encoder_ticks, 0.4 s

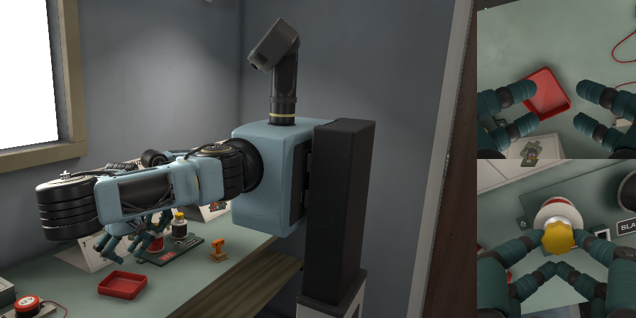R joints 69 11 -79 82 -112 94 -5, 472 10 102, 0 0 -100, -30 -96 0, 23, tips 19 -18 131, 19 21 131, -19 5 126, -19 -6 126. L joints 84 73 -95 133 -99 83 138, 352 242 131, 0 0 -100, 23 97 0, 32, tips 19 24 109, 19 -24 109, -19 -24 110, -19 24 109. Torso joints 720. Base. Camera -341 834 622, 51 -82 -24, -85 -53 3
2833,2175,1155,2976,779,3115,1990,23,19,-18,131,19,21,131,-19,5,126,-19,-6,126,3000,2878,966,3565,916,2996,3616,32,19,24,109,19,-24,109,-19,-24,110,-19,24,109,720,0,0,2048

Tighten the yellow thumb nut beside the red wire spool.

2796,2118,1220,2900,716,3146,2695,8,19,-2,125,19,-3,121,-19,-5,121,-19,3,121,3000,2880,966,3567,915,2996,3616,32,19,24,109,19,-24,109,-19,-24,110,-19,25,109,720,0,0,2048
